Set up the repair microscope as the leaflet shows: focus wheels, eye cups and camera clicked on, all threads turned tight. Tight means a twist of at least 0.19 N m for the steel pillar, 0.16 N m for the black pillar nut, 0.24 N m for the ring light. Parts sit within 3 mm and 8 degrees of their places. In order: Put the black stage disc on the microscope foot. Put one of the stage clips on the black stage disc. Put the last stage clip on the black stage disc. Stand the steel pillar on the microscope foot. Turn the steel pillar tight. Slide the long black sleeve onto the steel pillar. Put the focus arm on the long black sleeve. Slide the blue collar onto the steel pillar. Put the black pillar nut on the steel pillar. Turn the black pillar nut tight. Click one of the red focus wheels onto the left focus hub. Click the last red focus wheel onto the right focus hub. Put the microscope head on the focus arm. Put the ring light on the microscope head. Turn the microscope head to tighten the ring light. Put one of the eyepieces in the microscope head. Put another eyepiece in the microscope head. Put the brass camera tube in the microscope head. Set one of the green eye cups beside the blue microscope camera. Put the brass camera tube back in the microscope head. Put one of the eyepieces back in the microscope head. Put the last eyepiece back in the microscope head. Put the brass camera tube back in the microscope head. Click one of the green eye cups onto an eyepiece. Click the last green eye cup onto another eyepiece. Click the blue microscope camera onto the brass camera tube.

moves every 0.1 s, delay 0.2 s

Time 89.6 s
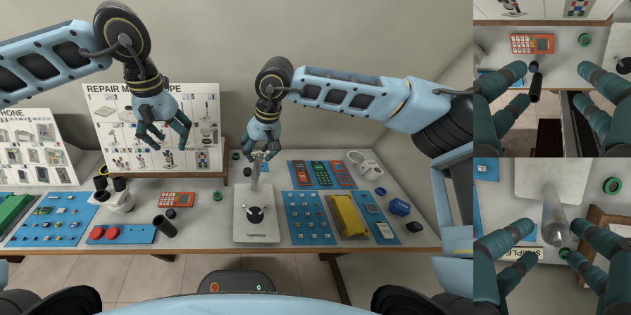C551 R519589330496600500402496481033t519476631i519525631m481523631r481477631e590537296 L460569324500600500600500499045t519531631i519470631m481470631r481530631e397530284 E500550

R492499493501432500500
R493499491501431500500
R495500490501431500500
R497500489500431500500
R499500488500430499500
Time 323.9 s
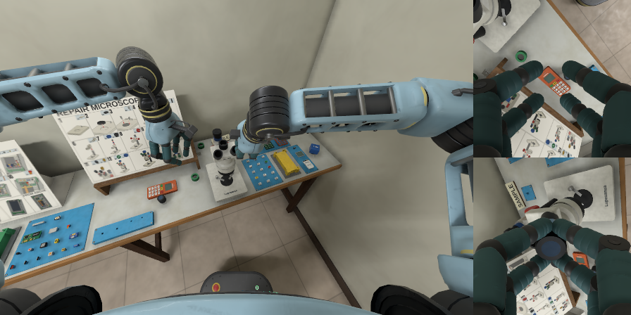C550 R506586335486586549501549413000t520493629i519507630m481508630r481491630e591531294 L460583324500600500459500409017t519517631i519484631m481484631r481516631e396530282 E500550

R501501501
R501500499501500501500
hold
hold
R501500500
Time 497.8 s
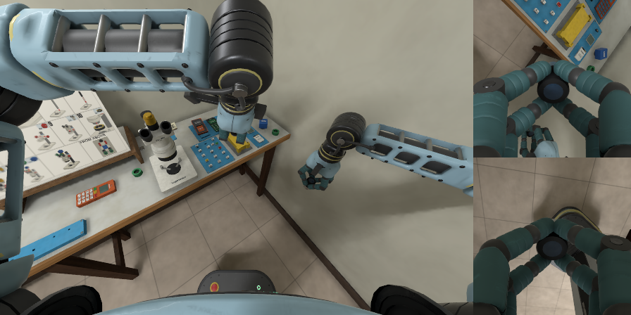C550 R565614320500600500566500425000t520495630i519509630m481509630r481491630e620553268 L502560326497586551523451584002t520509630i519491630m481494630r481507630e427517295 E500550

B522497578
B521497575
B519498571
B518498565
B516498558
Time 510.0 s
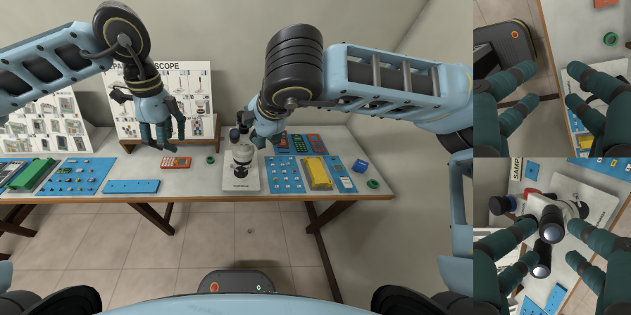C550 R517565330497585553529551419027t519479631i519522631m481522631r481479631e593533293 L460569324500600500523500597026t519521631i519479631m481479631r481521631e397532285 E500550

hold
R508500492498500500500t500494500i500506500m500506500r500494500 L500500488
R516501483496500500500t500491500i500508500m500509500r500491500 L500500476
R529504471492500500500t500493500 L500500458
R539508461487500499500m500504500 L500499447e483498481
R545516455482500498500i500502500 L500500449
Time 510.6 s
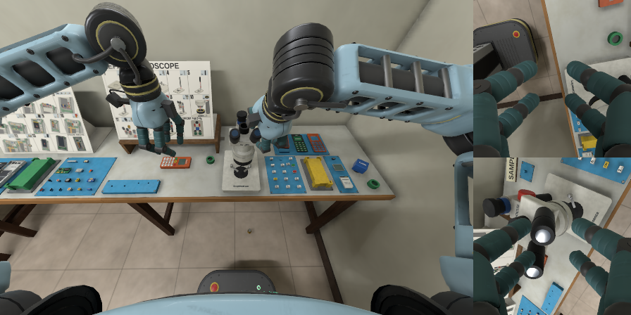C551 R520566326497587550529549418039t519472631i519527631m481527631r481473631e595533292 L460569319500600500523500597026t519521631i519479631m481479631r481521631e396533283 E500550

R546525454478500498500 L500500459
R542539460476500498500 L500500476
R536550467476500498500e529523473 L500500489
R526559476478500498500 L500500497499500499500
R517560483481500498500
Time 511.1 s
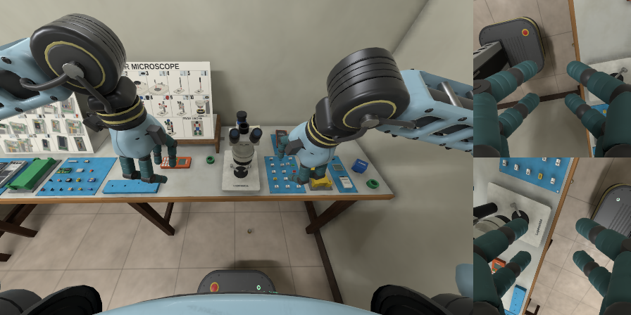C550 R538577308498597524530524408043t519470631i519530631m481530631r481470631e611540281 L459569303500600501523499597026t519521631i519479631m481479631r481521631e390532277 E500550

R509551489486500498500
R504538494491500499500
R502522497
hold
hold
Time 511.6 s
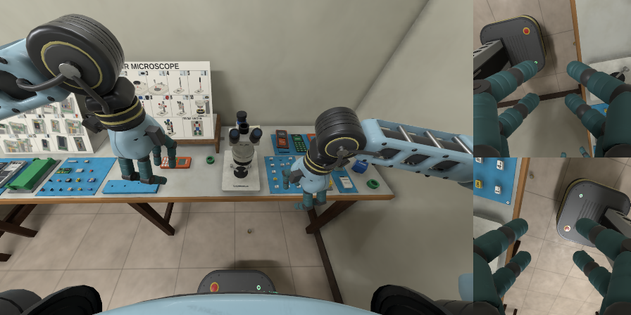C550 R544599301500600501530501405043t519470631i519530631m481530631r481470631e616549275 L459570302501600500523500597026t519521631i519479631m481479631r481521631e389533277 E500550

hold
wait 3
R499499499
hold
hold
hold
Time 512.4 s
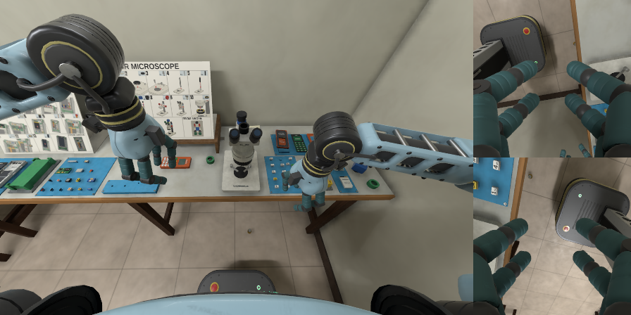C550 R544601301500600500530500405043t519470631i519530631m481530631r481470631e616550275 L459570302501600500523500597026t519521631i519479631m481479631r481521631e389533277 E500550

B499500500
B490500500
B476500500
B465500500
B463500500
B472499500
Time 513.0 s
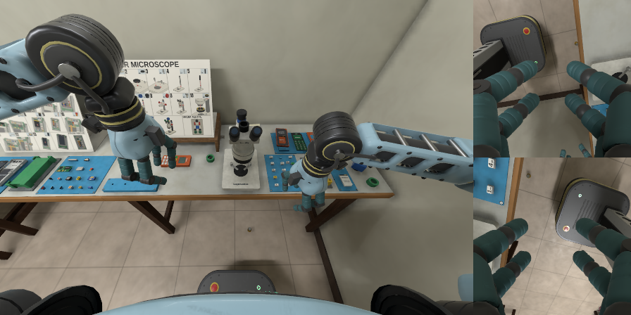C551 R544601300500600499530500405043t519470631i519530631m481530631r481470631e616550273 L459570301501600499523501597026t519521631i519479631m481479631r481521631e389532274 E500550

B487499500
hold
hold
hold
L500498495
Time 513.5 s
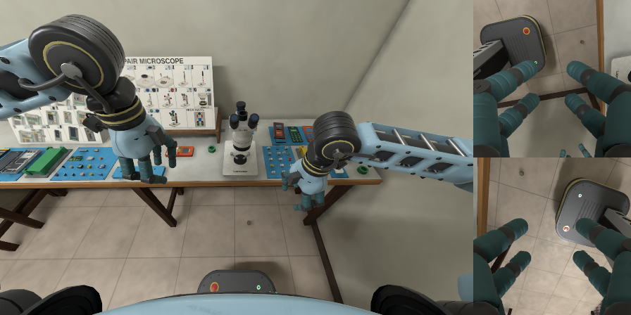C550 R544600302500600501530501405043t519470631i519530631m481530631r481470631e616550277 L459569303500600500523500597026t519521631i519479631m481479631r481521631e389533279 E500550

hold
hold
hold
hold
R500500500
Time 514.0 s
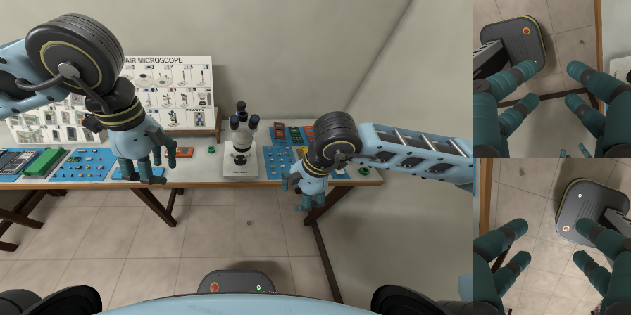C550 R544600301500600500530501405043t519470631i519530631m481530631r481470631e616550276 L460569302501600500523500597026t519521631i519479631m481479631r481521631e390533277 E500550

hold
hold
hold
R500502499 L500502500
R500506499e500506501 L500506499e500506501
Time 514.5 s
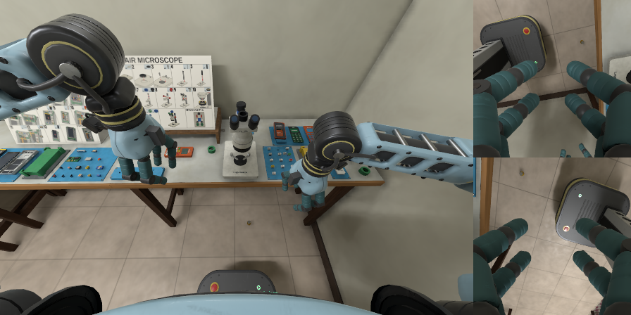C550 R544601301500600500530500405043t519470631i519530631m481530631r481470631e616550276 L460569302501600500523500597026t519521631i519479631m481479631r481521631e390533277 E500550

R500510499e500511501 L500511499e500511500
R500515499e500517501 L500515498e501517500
R500519499e500521501 L500519499e501521500
R500524499e500525501 L500523499e501525501
R500528499e500527500 L500528499e500527501
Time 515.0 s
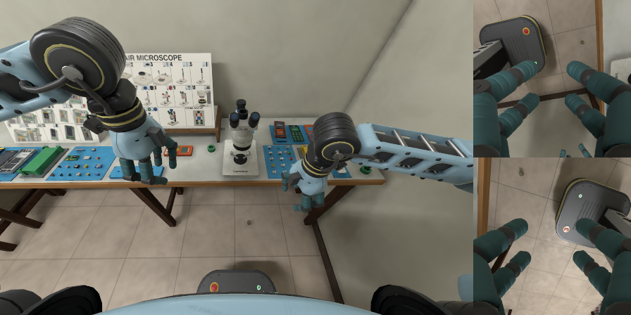C550 R544601301500600500530500405043t519470631i519530631m481530631r481470631e616550275 L460570302501600500523500597026t519521631i519479631m481479631r481521631e389533277 E500550

R500532499e500528500 L500532499e499528501
R500528499e500525500 L500528499e499525500
R500524499e500524500 L500524499e500524500
R500524499e500525500 L500524499e500525500
R500525499e500526500 L500525499e500526501
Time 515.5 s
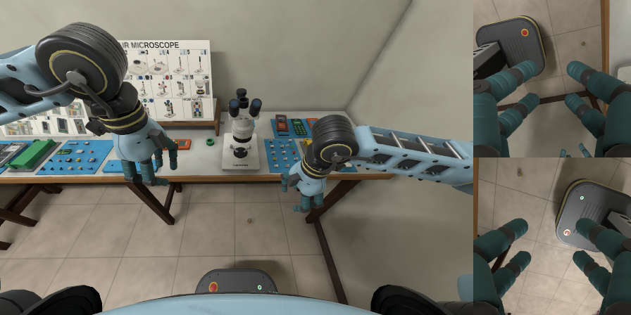C550 R544603301500600500530500405043t519470631i519530631m481530631r481470631e616551275 L460571302501600500523500597026t519521631i519479631m481479631r481521631e389533277 E500550

R500523499e500524501 L500523499e500524501
R500521499e500522501 L500521499e500522500
R500523499e500523501 L500523499e500524500
R500525499e500526501 L500525498e500526500
R500525499e500526501 L500525499e500527500
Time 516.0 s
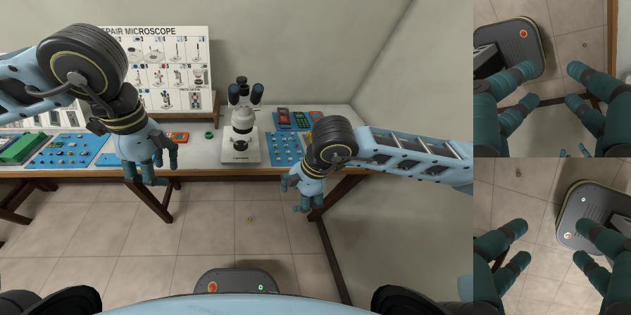C550 R544602301500600500530500405043t519470631i519530631m481530631r481470631e616551275 L460571302501600500523500597026t519521631i519479631m481479631r481521631e389533277 E500550

R500526499e500527501 L500526499e500527500
R500527499e500527501 L500527499e500527500
R500527499e500528501 L500528499e500528501
R500526499e500526501 L500526499e500526501
R500522499e500524501 L500522499e500524500
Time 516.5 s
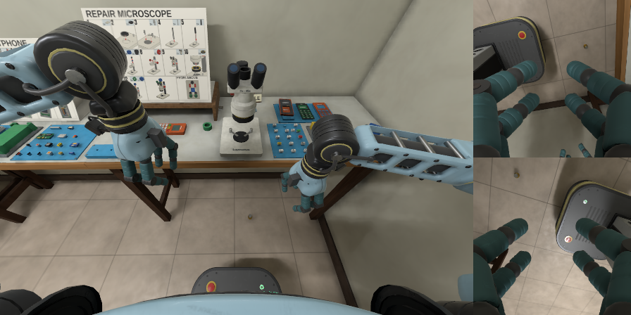C550 R544602301500600500530500405043t519470631i519530631m481530631r481470631e616551275 L460571302501600500523500597026t519521631i519479631m481479631r481521631e389533277 E500550

R500523499e500525501 L500523499e500524500
R500525499e500525501 L500525499e500525500
R500525499e500525501 L500525499e500526500
R500527500e500527501 L500526499e500527500
R500526500e500528501 L500526499e500528501
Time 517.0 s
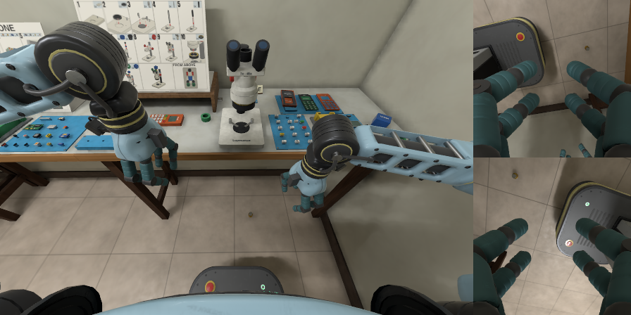C550 R544602301500600500530500405043t519470631i519530631m481530631r481470631e616551275 L460571302501600500523500597026t519521631i519479631m481479631r481521631e389533277 E500550

R500526499e500527500 L500526499e500527501
R500524499e500525500 L500525499e500525500
R500525499e500525500 L500525499e500525500
R500525499e500525501 L500525499e500525500
R500524499e500525501 L500524499e500525500
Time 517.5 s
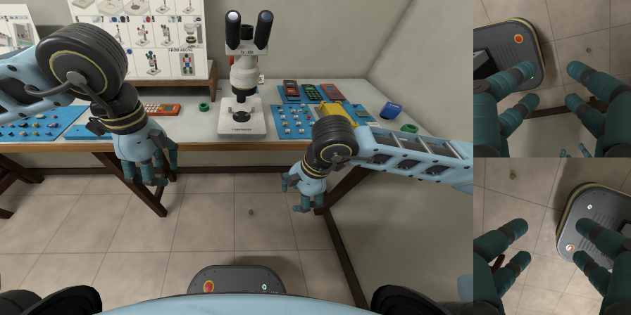C550 R544602301500600500530500405043t519470631i519530631m481530631r481470631e616551275 L460571302501600500523500597026t519521631i519479631m481479631r481521631e389533277 E500550

R500525499e500526501 L500525499e500526500
R500526499e500527501 L500525499e500527501
R500525499e500525500 L500524499e500526501
R500521500e500523501 L500521499e501523501
R500517500e499521501 L500517499e501521500
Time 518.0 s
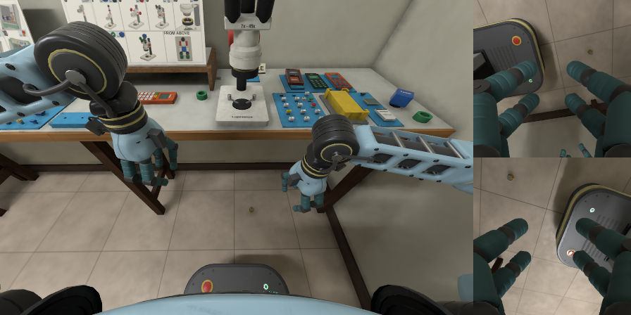C550 R544602301500600500530500405043t519470631i519530631m481530631r481470631e616551276 L460571302501600500523500597026t519521631i519479631m481479631r481521631e389533277 E500550

R500512499e499516501 L500513500e501516500
R500507499e500510501 L500508500e501509500
Le500503500
L500501499
hold
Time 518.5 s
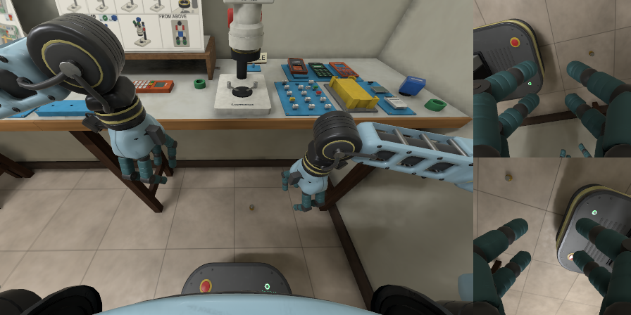C550 R544600301500600500530500405043t519470631i519530631m481530631r481470631e616550276 L460569302500600500523500597026t519521631i519479631m481479631r481521631e390532277 E500550

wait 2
R500502499 L500502499
R500506499e500506500 L500505499e500507501
R500510499e500511500 L500510499e500512501
R500515500e500516500 L500514499e500516501
R500518500e500519500 L500518499e500519500
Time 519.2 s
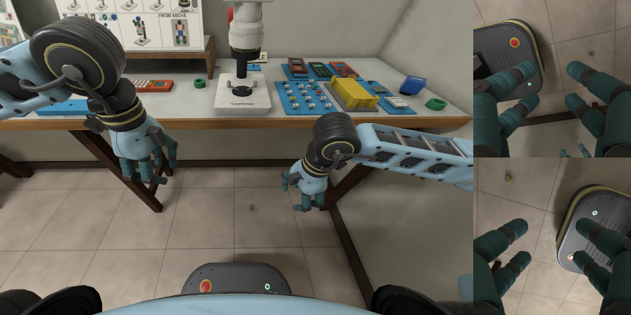C550 R544601301500600500530500405043t519470631i519530631m481530631r481470631e616550276 L460570302501600500523500597026t519521631i519479631m481479631r481521631e390532277 E500550

R500523500e500523500 L500523499e500523500
R500527499e500526500 L500527499e500526500
R500530499e500527500 L500530500e500527500
R500530499e500528500 L500530500e500528500
R500529499e500528500 L500529499e500529500
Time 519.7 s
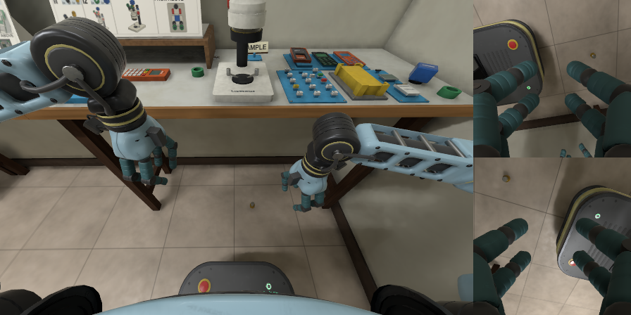C550 R544601301500600500530500405043t519470631i519530631m481530631r481470631e616549276 L460570302501600500523500597026t519521631i519479631m481479631r481521631e390532277 E500550

R500528499e500529500 L500528499e500529500
R500527499e500528500 L500527499e500528500
R500527500e500528501 L500527499e500528500
R500526500e500527501 L500527499e500528500
R500528500e500528501 L500528499e500528500
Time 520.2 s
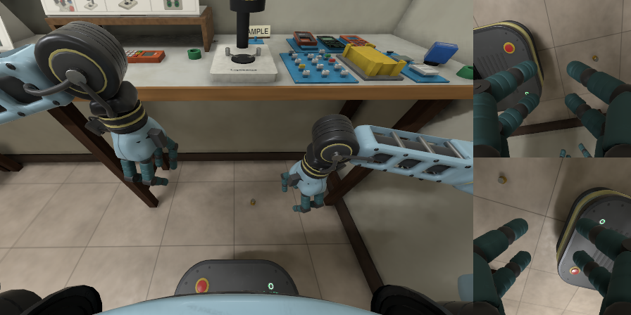C550 R544602301500600500530500405043t519470631i519530631m481530631r481470631e616550276 L460571302501600500523500597026t519521631i519479631m481479631r481521631e389532277 E500550

R500529499e500529500 L500529499e500528500
R500527499e500528500 L500527500e500528501
R500525499e500526500 L500525500e500526501
R500523500e500524501 L500523499e500524500
R500525500e500525501 L500525499e500525500
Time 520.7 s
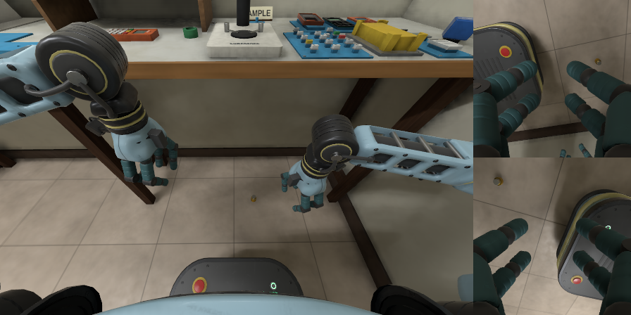C550 R544602301500600500530500405043t519470631i519530631m481530631r481470631e616550276 L460571302501600500523500597026t519521631i519479631m481479631r481521631e389532277 E500550

R500525499e500526501 L500525499e500526500
R500526499e500527500 L500526500e500527500
R500526499e500527500 L500526499e500527500
R500527500e500527500 L500527499e500527500
R500527500e500527501 L500526499e500527500
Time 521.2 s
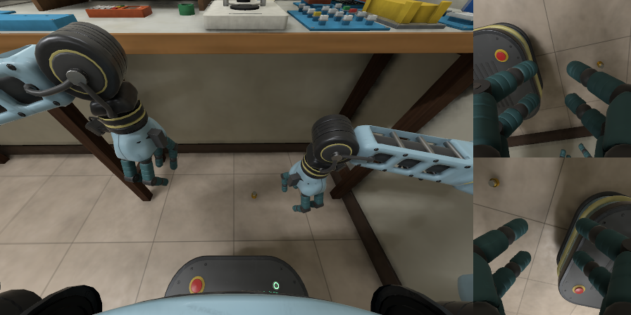C550 R544602301500600500530500405043t519470631i519530631m481530631r481470631e616550276 L460571302501600500523500597026t519521631i519479631m481479631r481521631e389532277 E500550

R500526500e500527501 L500526500e500527501
R500524499e500525500 L500524500e500525501
R500523499e500523500 L500523500e500524500
R500524499e500524500 L500524499e500525500
R500525500e500526501 L500525499e500526500
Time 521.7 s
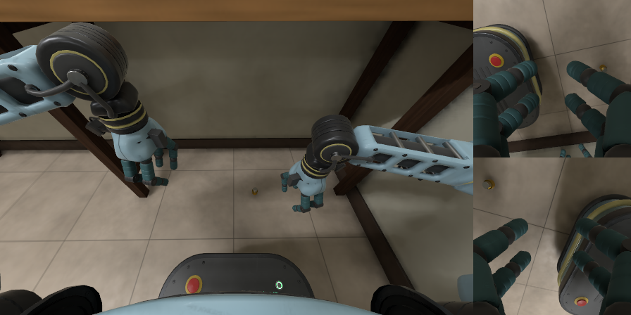C550 R544602301500600500530500405043t519470631i519530631m481530631r481470631e616550276 L460571302501600500523500597026t519521631i519479631m481479631r481521631e389532277 E500550

R500525500e500526501 L500525499e500526500
R500525500e500526501 L500525499e500526500
R500526499e500527500 L500526500e500527500
R500525499e500527500 L500525500e500527500
R500522500e500526501 L500523500e501526500
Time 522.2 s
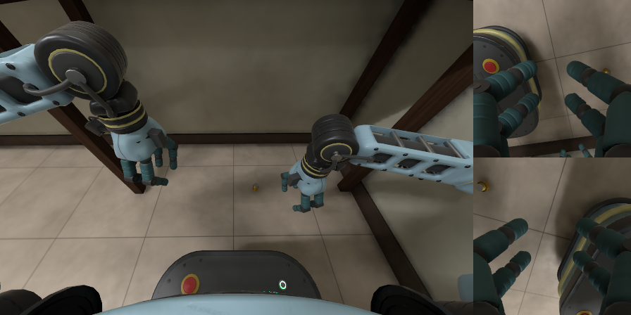C550 R544602301500600500530500405043t519470631i519530631m481530631r481470631e616550276 L460571302501600500523500597026t519521631i519479631m481479631r481521631e389532277 E500550

R500518500e499522501 L500518499e501522500
R500513500e499516501 L500513499e500516500
R500509500e500510500 L500508500e500510501
L500504500
hold
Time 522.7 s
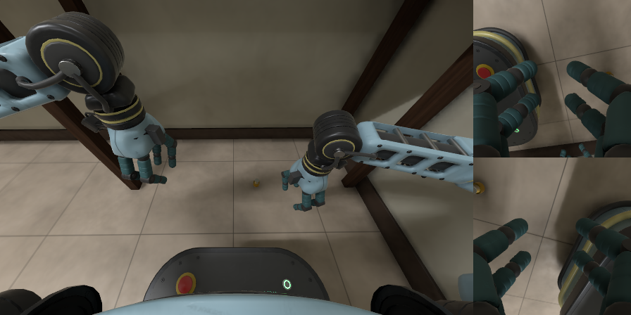C550 R544600301500600500530500405043t519470631i519530631m481530631r481470631e616550276 L460569302501600500523500597026t519521631i519479631m481479631r481521631e390532277 E500550

hold
R497508507500498500500
R493518517500495500500
R488533531500490500500
R484544542501486500500
R482552550501481500500
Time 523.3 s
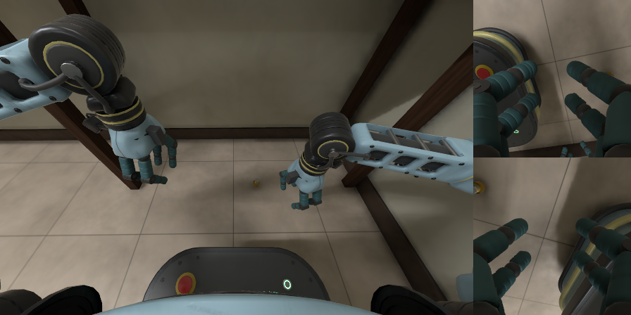C550 R543603304500600500532500405043t519470631i519530631m481530631r481470631e615552278 L460570302501600500523500597026t519521631i519479631m481479631r481521631e390533277 E500550

R480555553501478500500
R480556554501475500500
R480557555502474500500
R480557554502474501500
R481558553502475501500
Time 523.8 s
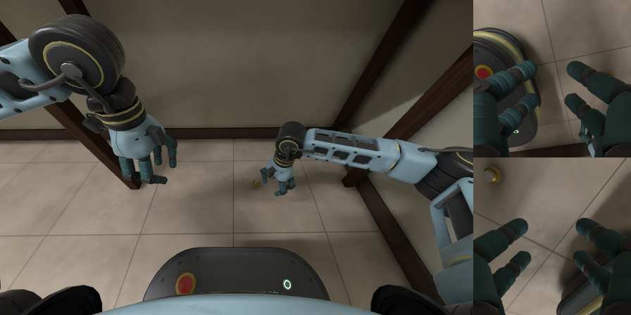C550 R536625325500600498558498418043t519470631i519530631m481530631r481470631e602561289 L460570302500600500523500597026t519521631i519479631m481479631r481521631e390533277 E500550

R482560548502477501500
R485560542503481500500
R489553530503486500500
R494541517503491500500
R498525507
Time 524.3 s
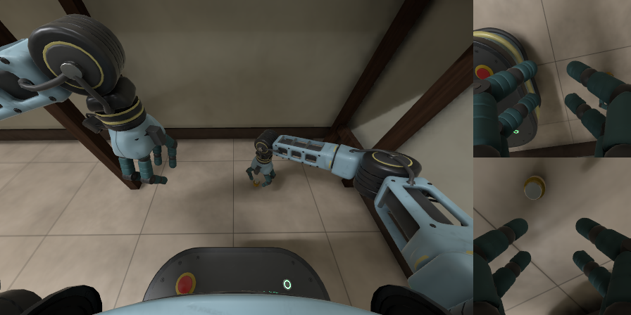C551 R528651347500600498583499444043t519470631i519530631m481530631r481470631e580572298 L460570302500600500523500597026t519521631i519479631m481479631r481521631e390533277 E500550

R499511503
hold
hold
hold
R500503500
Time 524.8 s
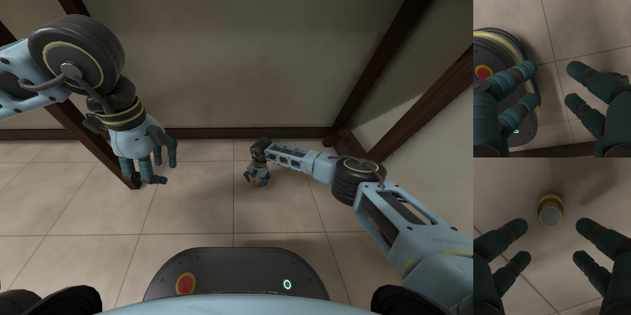C551 R527662352500600500587500451043t519470631i519530631m481530631r481470631e571577298 L460570302501600500523500597026t519521631i519479631m481479631r481521631e390533277 E500550

R500507500
R500514499
R499520499
R500523499
R500522500
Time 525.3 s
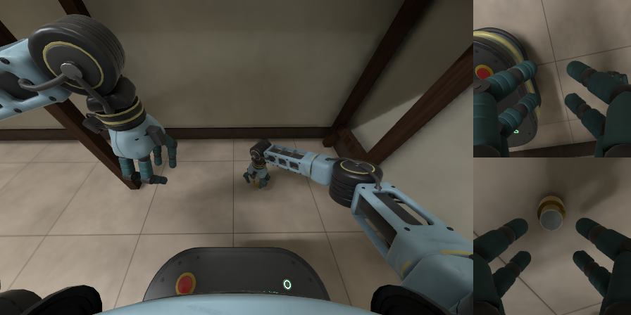C550 R526666352500600500587500451043t519470631i519530631m481530631r481470631e570578298 L460570302501600500523500597026t519521631i519479631m481479631r481521631e390533277 E500550

R500517500
R499510500
R500505499
hold
hold
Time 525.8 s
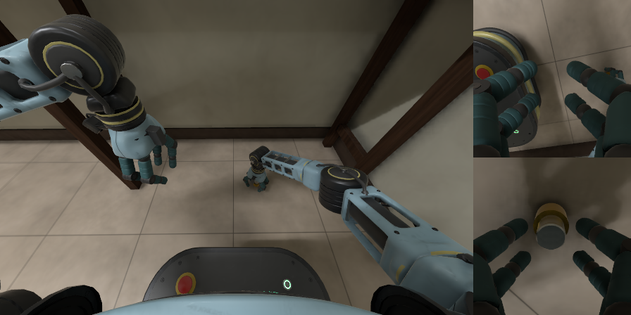C551 R526674352500600500587500451043t519470631i519530631m481530631r481470631e565583296 L460570302501600500523500597026t519521631i519479631m481479631r481521631e390533277 E500550

hold
Rt500506500i500494500m500494500r500506500
Rt500512500i500488500m500488500r500512500
Rt500511500i500488500r500512500
Rt500502499i500496499m500496499r500504499
Rt500504498i500492497m500494498r500506498
